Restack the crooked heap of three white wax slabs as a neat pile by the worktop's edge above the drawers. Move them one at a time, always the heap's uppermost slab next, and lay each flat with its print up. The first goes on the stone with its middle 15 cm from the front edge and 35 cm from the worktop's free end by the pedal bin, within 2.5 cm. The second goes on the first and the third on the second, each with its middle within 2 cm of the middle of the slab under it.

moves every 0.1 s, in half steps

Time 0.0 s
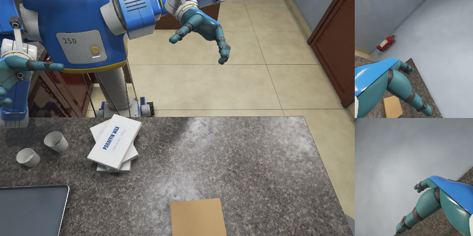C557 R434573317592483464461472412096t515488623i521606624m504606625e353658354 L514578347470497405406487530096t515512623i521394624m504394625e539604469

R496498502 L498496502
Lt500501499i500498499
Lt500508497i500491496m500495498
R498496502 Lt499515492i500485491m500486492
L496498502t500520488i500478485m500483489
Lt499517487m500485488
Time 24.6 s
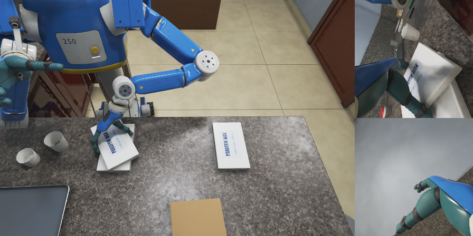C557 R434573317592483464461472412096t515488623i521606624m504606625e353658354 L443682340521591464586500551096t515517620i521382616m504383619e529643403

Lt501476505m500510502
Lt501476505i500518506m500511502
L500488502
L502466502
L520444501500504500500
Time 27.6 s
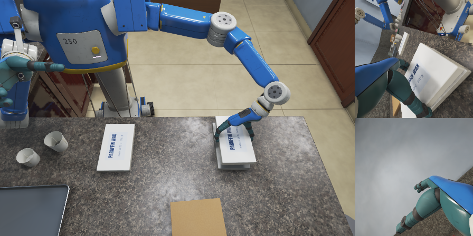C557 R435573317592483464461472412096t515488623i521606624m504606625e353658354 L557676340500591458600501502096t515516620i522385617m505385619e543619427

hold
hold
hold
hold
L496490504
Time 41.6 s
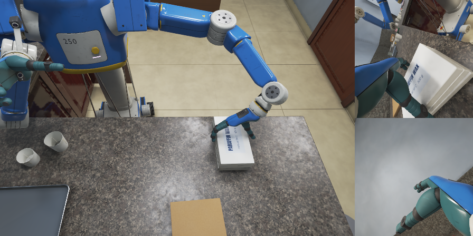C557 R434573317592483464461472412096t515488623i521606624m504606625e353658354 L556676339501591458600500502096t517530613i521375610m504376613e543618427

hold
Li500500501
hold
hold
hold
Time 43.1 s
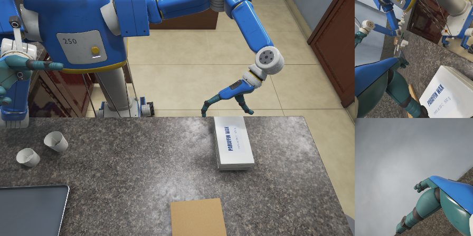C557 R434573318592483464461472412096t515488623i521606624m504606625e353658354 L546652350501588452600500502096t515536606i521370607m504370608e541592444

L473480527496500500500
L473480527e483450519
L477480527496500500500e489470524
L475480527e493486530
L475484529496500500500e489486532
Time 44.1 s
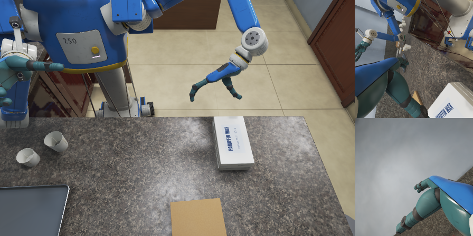C557 R434573317592483464461472412096t515488623i521606624m504606625e353658354 L536645362501585447600500502096t515536606i521370607m504370608e534577457

L485488517e493496516
hold
L498496502
hold
hold
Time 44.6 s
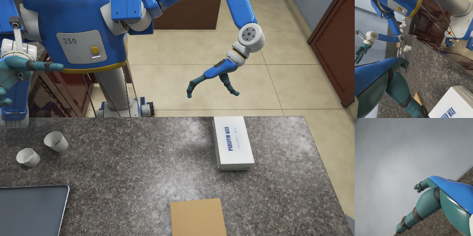C557 R434573317592483464461472412096t515488623i521606624m504606625e353658354 L534644363501584446600500502096t515536606i521370607m504370608e533576460

hold
hold
hold
hold
hold
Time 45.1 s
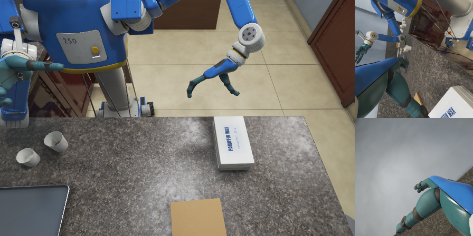C557 R434573317592483464461472412096t515488623i521606624m504606625e353658354 L534644364501584446600500502096t515536606i521370607m504370608e533576460

hold
hold
hold
hold
hold
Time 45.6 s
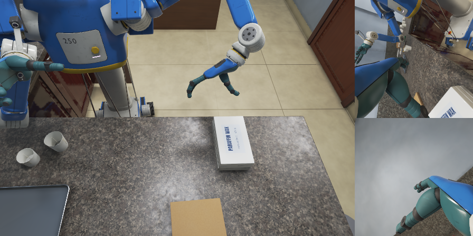C557 R434573317592483464461472412096t515488623i521606624m504606625e353658354 L534644364501584446600500502096t515536606i521370607m504370608e533576460

hold
hold
hold
hold
hold
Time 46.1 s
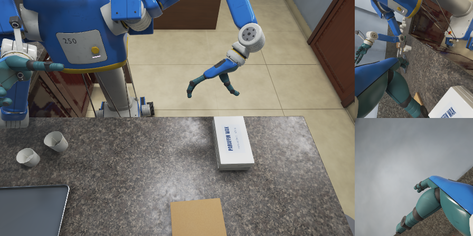C557 R434573317592483464461472412096t515488623i521606624m504606625e353658354 L534644364501584446600500502096t515536606i521370607m504370608e533576460

done
